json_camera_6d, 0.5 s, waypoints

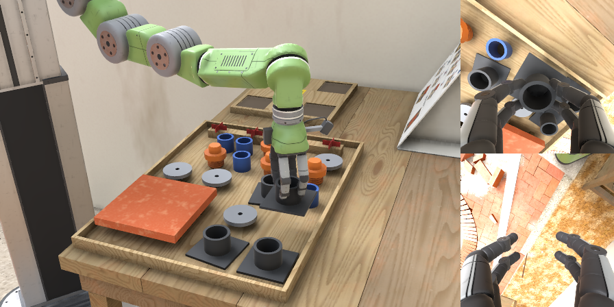R -827 264 864, 5 89 46, 99 -10 8, 61, tips 18 -39 146, 18 38 147, -18 38 147, -18 -38 147. L 120 66 1164, 6 89 46, 15 44 -88, 37, tips 19 26 146, 18 -27 146, -18 -26 146, -18 27 146. Base. Camera 1515, -5 -89 -46
{"right": {"position": [-0.827, 0.264, 0.864], "rotation": [-0.118, -0.450, 0.885, 0.992, -0.096, 0.083], "gripper": 0.061, "thumb": [0.018, -0.039, 0.146], "index": [0.018, 0.038, 0.147], "middle": [-0.018, 0.038, 0.147], "ring": [-0.018, -0.038, 0.147]}, "left": {"position": [0.120, 0.066, 1.164], "rotation": [0.988, -0.116, 0.106, 0.147, 0.444, -0.884], "gripper": 0.037, "thumb": [0.019, 0.026, 0.146], "index": [0.018, -0.027, 0.146], "middle": [-0.018, -0.026, 0.146], "ring": [-0.018, 0.027, 0.146]}, "base": [0.000, 0.000, 0.000]}

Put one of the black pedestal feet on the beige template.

{"right": {"position": [-0.827, 0.264, 0.864], "rotation": [-0.118, -0.451, 0.885, 0.992, -0.097, 0.083], "gripper": 0.061, "thumb": [0.018, -0.039, 0.146], "index": [0.018, 0.038, 0.147], "middle": [-0.018, 0.038, 0.147], "ring": [-0.018, -0.038, 0.147]}, "left": {"position": [0.121, 0.057, 1.169], "rotation": [0.701, -0.359, 0.615, 0.711, 0.290, -0.641], "gripper": 0.022, "thumb": [0.019, 0.004, 0.138], "index": [0.018, 0.004, 0.134], "middle": [-0.018, 0.005, 0.134], "ring": [-0.018, -0.004, 0.133]}, "base": [0.000, 0.000, 0.000]}
